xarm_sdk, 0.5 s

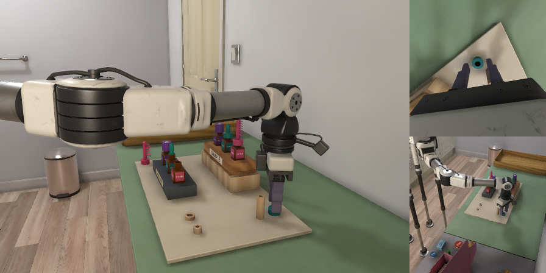R 884 51 37, 0 0 -100, -13 -99 0, 39. Base. Camera 706 -551 355, 4 96 -27, 100 -4 0
arm.set_servo_cartesian([883.9, 51.0, 37.2, -179.9, -0.1, -7.7])
arm.set_gripper_position(302)
base.move(0.0, 0.0, 0.0)

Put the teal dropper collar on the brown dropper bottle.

arm.set_servo_cartesian([883.9, 51.0, 23.1, -179.8, -0.1, -7.7])
arm.set_gripper_position(170)
